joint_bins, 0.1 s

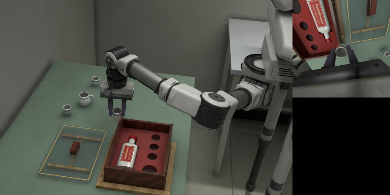R joints -66 105 83 98 75 95 53, 729 132 136, 0 1 -100, 100 5 0, 34. Torso joints 565. Base. Camera 494 1234 993, 10 -81 -57, -99 -15 5

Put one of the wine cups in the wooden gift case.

115 127 125 139 127 129 132 60 128 128 128 128
